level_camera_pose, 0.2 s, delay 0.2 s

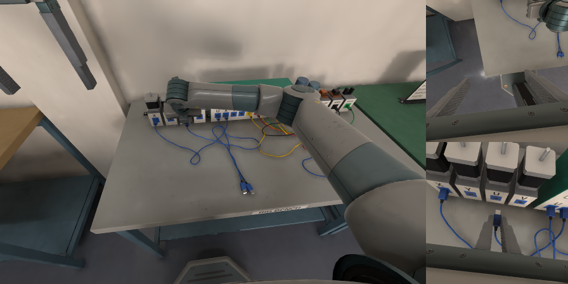R -115 513 563, -6 87 49, 99 0 13, 17. L -301 167 288, 0 100 0, 99 0 12, 128. Base. Camera 590, 0 75 66, 100 0 0
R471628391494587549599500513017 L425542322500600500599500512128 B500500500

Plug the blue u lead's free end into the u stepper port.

R468634398494587550599500512000
